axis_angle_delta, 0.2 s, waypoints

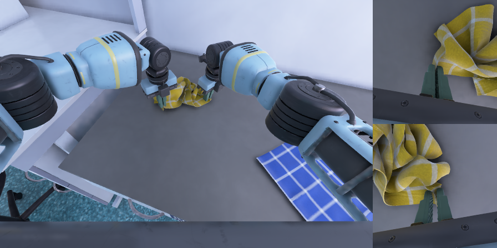R 697 -89 765, 9 9 -99, 67 -74 0, 9. L 630 92 796, 2 2 -100, 52 -85 0, 2. Base. Head 0 54. Camera 198 0 1265, 58 0 -81, 0 -100 0

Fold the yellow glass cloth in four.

right position: -0.1 -0.1 -0.3; rotation: -0.90 0.41 -0.17 0.1; gripper: 0.6
left position: 0.0 0.0 0.0; rotation: 0.12 0.53 -0.84 0.1; gripper: 0.0
base: 0.0 0.0 0.0
